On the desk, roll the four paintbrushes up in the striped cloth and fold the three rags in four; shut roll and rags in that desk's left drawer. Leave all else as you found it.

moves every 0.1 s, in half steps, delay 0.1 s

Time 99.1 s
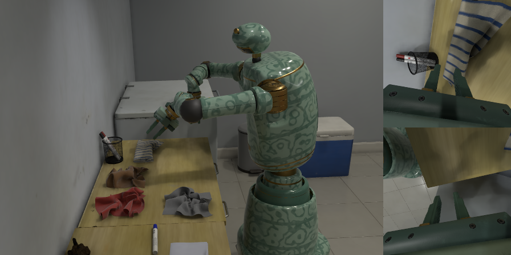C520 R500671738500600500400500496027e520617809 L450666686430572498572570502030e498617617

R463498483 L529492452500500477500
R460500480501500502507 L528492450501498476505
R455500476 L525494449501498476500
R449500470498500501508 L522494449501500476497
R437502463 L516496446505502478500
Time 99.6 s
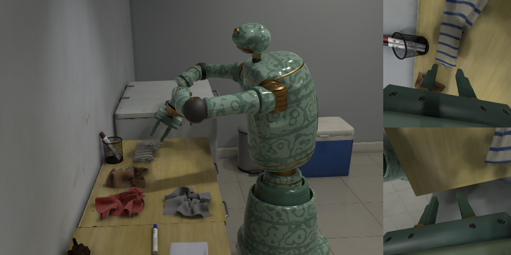C520 R489671732500600500400500496048e513618802 L458664672448585499585552503040e501613604

R428502455500500500508 L512498443510504478500
R421502448 L508500441511502477500
R417504445499500503508 L507500439511502477497
R416504448 L506498442512502478496
R415502447499500503508 L505496440512502478500
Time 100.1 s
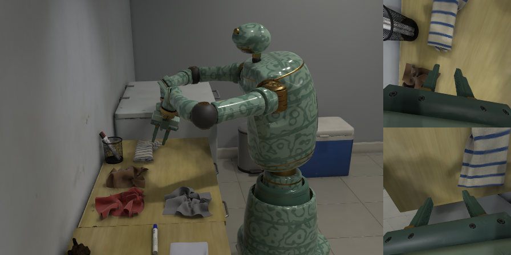C520 R468672719501600500400501496064e502619786 L460664657467594508594533505033e509613588

R414502445 L505498440512504478500
R417506445501500502508 L505500440511504477500
R424510448 L507498439511502477500
R434514454 L507498439512502478497
R447524460 L505496440512504478496
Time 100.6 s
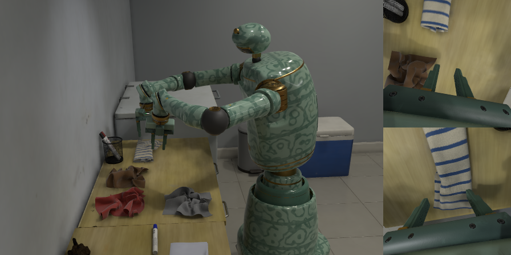C520 R446674704502600500400502496080e494621761 L462664640488597520599511505030e517614576

R462526469 L505496450510504482500
R481516484 L503498475
L503498493501500497500
hold
hold
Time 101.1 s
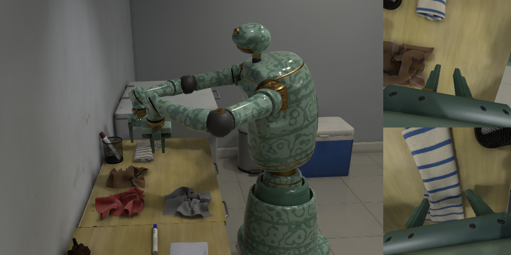C520 R439678699501600500400501496080e493623747 L463664631499596526600500503029e521615572

R499508498500500500494 L500500500
R499518498
R499522498498500501494
R499520498
R499516498501500502500
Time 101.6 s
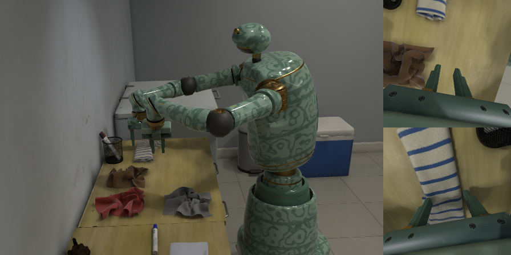C520 R439682698500600499400500496068e493625746 L463664631499596526600500503029e521615573

R500514500
R500512500
R500512500
R502512499
R503516501
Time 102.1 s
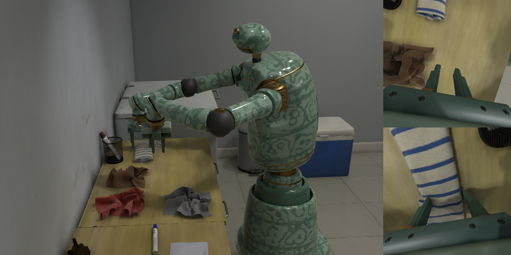C520 R439685698500600500400500496068e494626745 L463664631499596526600500503029e521615573

hold
hold
R498516501
hold
hold
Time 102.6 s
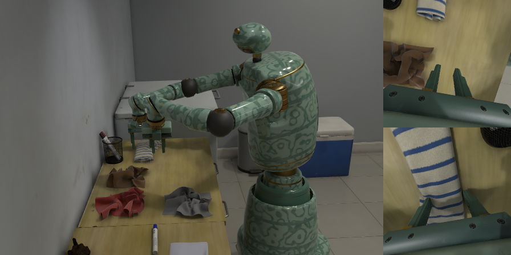C520 R439686698501600500400501496068e494627745 L463664631499596526600500503029e521615573

hold
hold
R503498501500500500497
R506498501
R507498500500500500497
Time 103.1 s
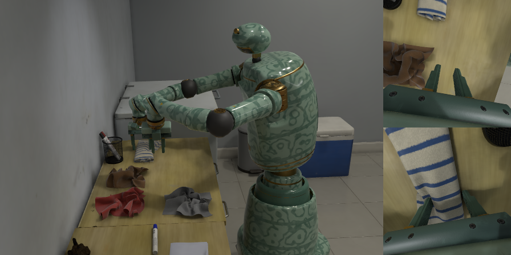C520 R439687698501600500400501496065e494628745 L463664631499596526600500503029e521615573

R507498500
R507500500500500500497
R507500500
R507500500500500500497
R507498500
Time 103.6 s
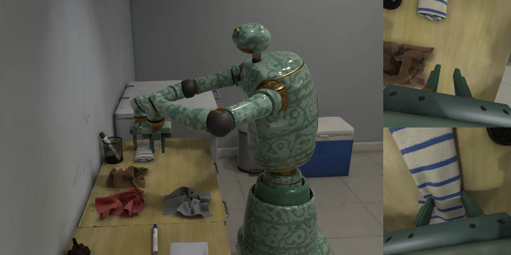C520 R441687698500600500400500496056e494628747 L463664631499596526600500503029e521615573

R507498500500500500497
R507500500
R509500499500500500497
R509498499
R507500500500500500497
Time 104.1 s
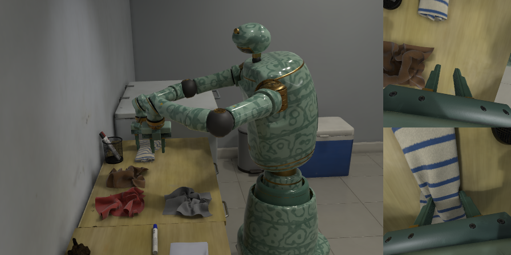C520 R442687698500600500400500496053e494628749 L463664631499596526600500503029e521615573

R506502501
R506502501500500500497
hold
R501502502500500500497
R500500500500500500497
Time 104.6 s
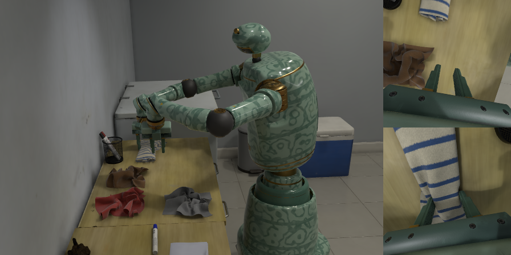C520 R443687698500600500400500496052e494628750 L463664631499596526600500503029e521615573

R500500500500500500497
R501502502500500500497
R501502502498500501497
R500500500498500501497
R500500500500500500497
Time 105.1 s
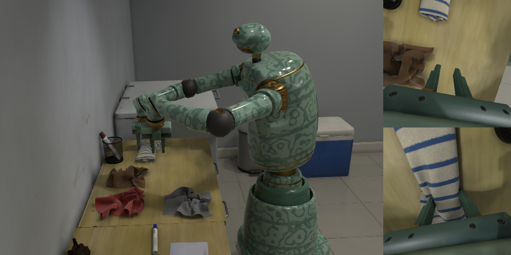C520 R443687698500600499400500496052e494628750 L463664631499596526600500503029e521615573

R500502500501500502497
R501502502501500502497
hold
R500502500500500500497
hold
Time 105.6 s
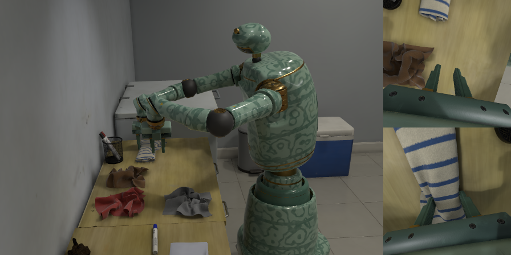C520 R443687698500600500400500496052e494628750 L463664631499596526600500503029e521615573

R500500500500500500497
R500502500500500500497
R500502500500500500497
hold
R500502500501500502497
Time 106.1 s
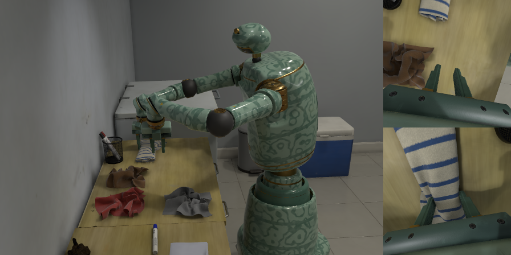C520 R443687698501600500400501496052e494628750 L463664631499596526600500503029e521615573

R500502500501500502497
R500502500500500500495
R500502500498500501504
R501502502498500501504
hold
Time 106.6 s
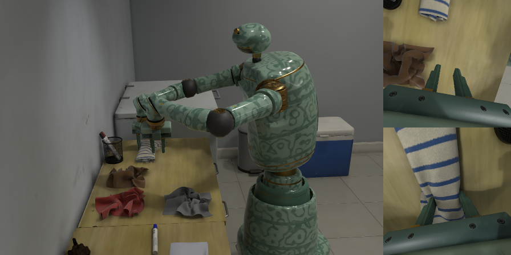C520 R443687698500600500400500496049e494628750 L463664631499596526600500503029e521615573

hold
hold
R500504500501500502504
hold
hold
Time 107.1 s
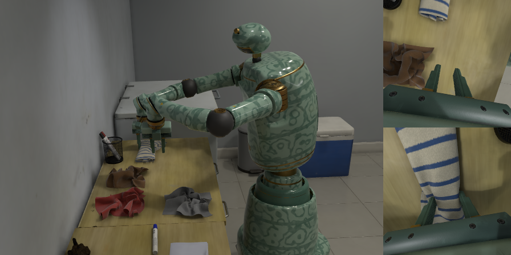C520 R444687698500600500400500496049e494628750 L463664631499596526600500503029e521615573

hold
hold
hold
hold
hold
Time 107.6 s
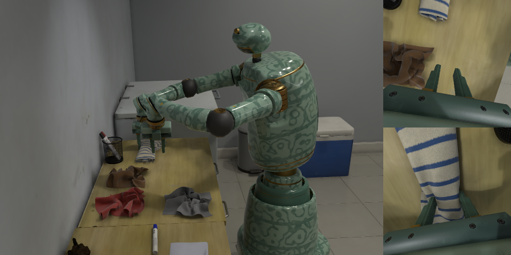C520 R444686698500600500400500496049e494628750 L463664631499596526600500503029e521615573

hold
hold
hold
hold
hold
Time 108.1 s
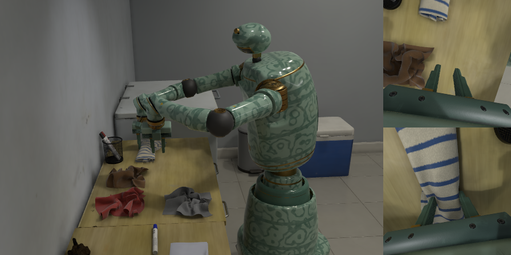C520 R444686698501600500400501496047e494628750 L463664631499596526600500503029e521615573

R498508501500500500504
hold
R498508501501500502504
R495512503502500503504
R499514503501500502504
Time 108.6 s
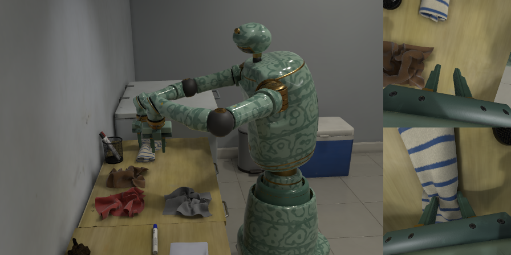C520 R444685698501600500400501496040e494628750 L463664631499596526600500503029e521615573

hold
R499516503501500502504
hold
R498516504501500502504
hold
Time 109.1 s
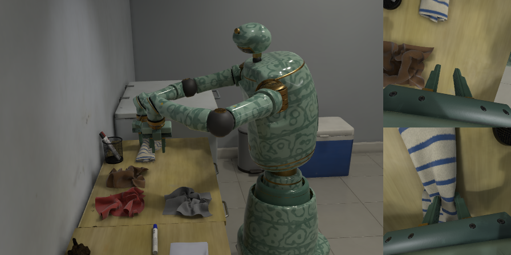C520 R444685698501600500400501496025e494628750 L463664631499596526600500503029e521615573

R498516504501502502504
hold
R498516504501500502504
hold
R499516503503500501504
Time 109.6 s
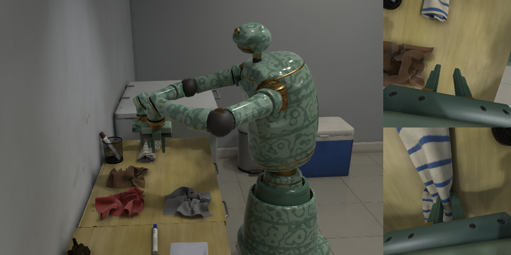C520 R444685698501600499400501496016e494628750 L463664631499596526600500503029e521615573

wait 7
R499514503
R499512503
R499510503
hold
R499508503
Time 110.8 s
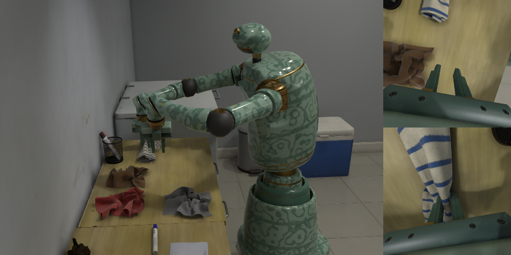C520 R443685698501600500400501496016e494628750 L463664631499596526600500503029e521615573

R499506503
R499504503
R501502502
R501500502
R501498502
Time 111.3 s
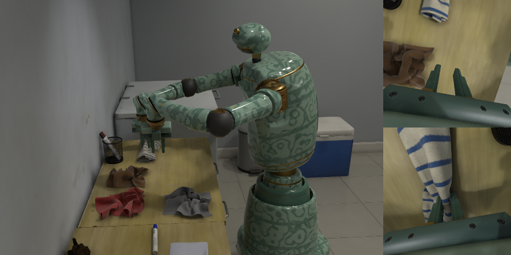C520 R443685698500600500400500496016e494627750 L463664631499596526600500503029e521615573

R501496502
hold
R500496500
R500494500
R500492500
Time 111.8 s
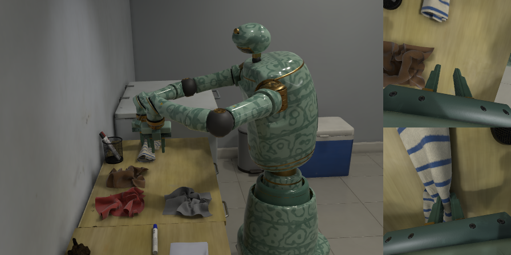C520 R443684698500600500400500496016e494627750 L463664631499596526600500503029e521615573

hold
hold
hold
R502498499
hold
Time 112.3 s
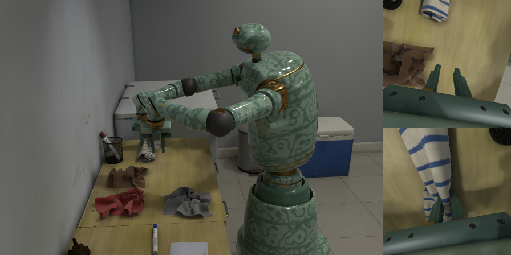C520 R443684698500600500400500496016e494627750 L463664631499596526600500503029e521615573

hold
hold
hold
R501494502500500504500
R501488502500500507500
R503484501498500508500
